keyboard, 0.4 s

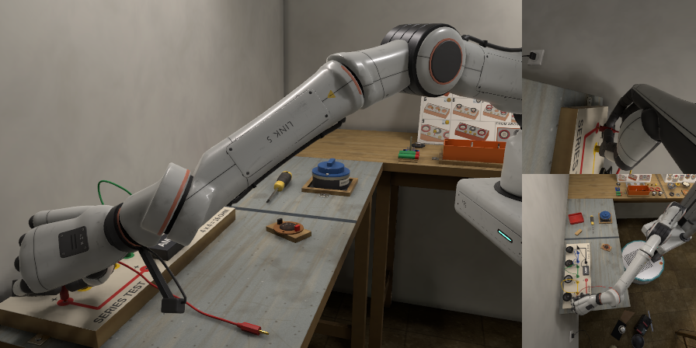R -316 377 663, -36 64 68, -91 -7 -42, 0, tips 24 52 155, 26 78 158, 9 63 90, -14 61 80, -32 59 72. Base. Camera 1232, -1 29 96, 100 2 0

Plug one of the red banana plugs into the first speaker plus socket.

> a1 f3 w2 z3 thumb -1 -4 0 index -1 3 0
